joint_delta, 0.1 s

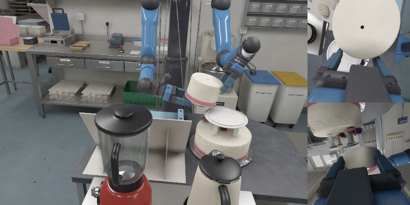R joints 6 16 77 77 -84 95, 582 -48 212, 21 95 -22, -98 21 1, 94. L joints -1 32 92 32 -114 -85, 612 95 285, 10 -49 -87, -97 15 -19, 94. Torso joints 803. Base. Camera 1598 -309 696, -89 8 -44, 7 100 3

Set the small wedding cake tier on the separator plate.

R458541459494552506500 L532549420516516453499 B500500500
